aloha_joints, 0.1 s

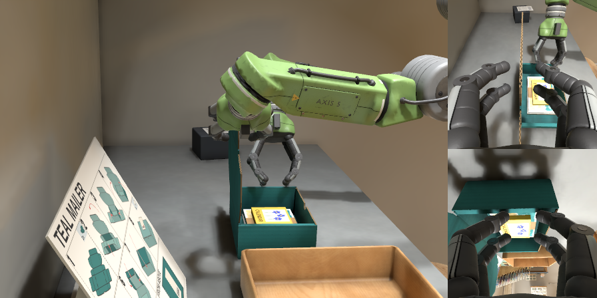R joints 8 -13 72 45 80 -133 -128, 513 -130 95, 3 50 -86, -100 5 0, 35, tips 18 -25 146, 18 26 146, -18 25 147, -18 -25 147. L joints 7 27 58 14 109 -128 50, 620 41 252, -4 -88 -47, -100 4 1, 34, tips 18 25 147, 18 -25 147, -18 -25 147, -18 25 146. Torso joints 703. Base. Camera 767 1185 517, -10 -96 -26, -99 10 2
[0.115, 0.466, 1.015, 0.245, 1.898, -2.236, 0.872, 0.27, 0.018, 0.025, 0.147, 0.018, -0.025, 0.147, -0.018, -0.025, 0.147, -0.018, 0.025, 0.146, 0.139, -0.227, 1.261, 0.791, 1.397, -2.316, -2.240, 0.28, 0.018, -0.025, 0.146, 0.018, 0.026, 0.146, -0.018, 0.025, 0.147, -0.018, -0.025, 0.147, 0.703, 0.000, 0.000, 0.000]

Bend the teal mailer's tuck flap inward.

[0.114, 0.472, 1.009, 0.244, 1.896, -2.233, 0.871, 0.20, 0.018, 0.020, 0.147, 0.018, -0.020, 0.147, -0.018, -0.020, 0.147, -0.018, 0.020, 0.146, 0.139, -0.225, 1.241, 0.794, 1.387, -2.302, -2.260, 0.28, 0.019, -0.025, 0.147, 0.018, 0.025, 0.147, -0.018, 0.026, 0.147, -0.018, -0.026, 0.147, 0.702, 0.000, 0.000, 0.000]
